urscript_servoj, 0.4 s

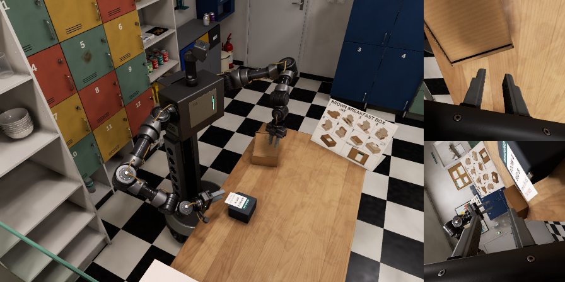R joints 68 68 -101 99 6 43 -12, 510 -266 151, 23 96 -14, -27 -8 -96, 40. L joints 113 32 -115 112 -64 15 80, 494 196 181, 0 -13 -99, 100 0 0, 26. Torso joints 760. Base. Camera 1176 -962 1305, -55 54 -64, 72 70 -3
servoj([1.1797, 1.1806, -1.7647, 1.7254, 0.1040, 0.7572, -0.2127]) # right
rq_move(162) # right
servoj([1.9770, 0.5571, -2.0000, 1.9593, -1.1150, 0.2682, 1.3974]) # left
rq_move(194) # left
set_torso([0.760])
set_base([0.000, 0.000, 0.0000])

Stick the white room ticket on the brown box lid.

servoj([1.0196, 1.0953, -1.7712, 1.6085, 0.2342, 0.8046, -0.3383]) # right
rq_move(176) # right
servoj([1.9773, 0.5585, -2.0000, 1.9606, -1.1149, 0.2678, 1.3972]) # left
set_base([0.000, 0.000, -0.0002])
